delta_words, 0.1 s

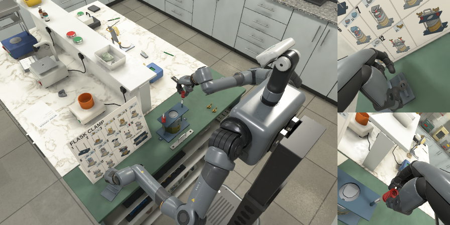R 80 1021 972, 0 100 1, -71 -1 70, 15, tips 17 32 123, 25 64 125, 6 62 124, -13 42 56. L -274 1237 556, 0 100 0, 83 0 -56, 17, tips 17 -23 107, 26 -70 109, 6 -44 75, -13 -40 67. Base. Camera 2180, 0 78 63, 100 0 0

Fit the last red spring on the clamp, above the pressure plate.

R left 3 down 8 near 6 tipaway 0 close 14t501511497i499493498m500496499r500499500 L right 0 open 1t500500500i500501500m500500500r500500500 B500500500
